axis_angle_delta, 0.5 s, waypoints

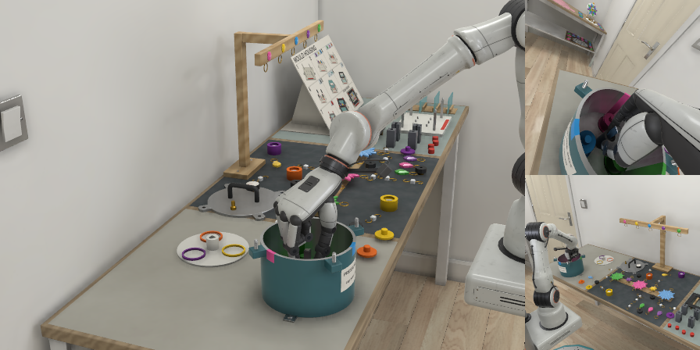R 468 392 71, -2 7 -100, 51 86 5, 11, tips 22 43 176, 22 88 178, 10 64 89, -15 61 79, -31 59 72. Base. Camera -49 1576 790, 43 -82 -37, -89 -45 -3

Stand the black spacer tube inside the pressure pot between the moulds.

position: 0.0 0.0 0.0; rotation: 0.22 -0.95 -0.22 0.1; gripper: 1.5; thumb: 0.0 -0.3 0.0; index: 0.0 0.2 0.0; middle: 0.0 0.0 0.0; ring: 0.0 0.1 0.0; little: 0.1 -0.1 0.0
base: 0.0 0.0 0.0
